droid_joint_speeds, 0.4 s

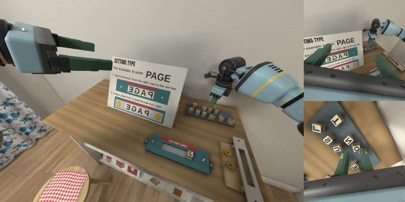R joints 113 38 -75 67 -100 99 -19, 634 -326 895, -1 -2 -100, 72 -70 1, 27. L joints 95 42 -18 132 -103 79 18, 468 140 1196, 63 -71 -31, -77 -63 -11, 110. Torso joints 363. Base. Camera 214 2 1273, 75 2 -66, 2 -100 0

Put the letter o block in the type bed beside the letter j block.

[-0.03, -0.04, -0.02, -0.09, -0.02, -0.05, -0.05, 0.75, 0.00, 0.00, 0.00, 0.00, 0.00, 0.00, 0.00, 0.00, 0.000, 0.000, 0.000, 0.000]
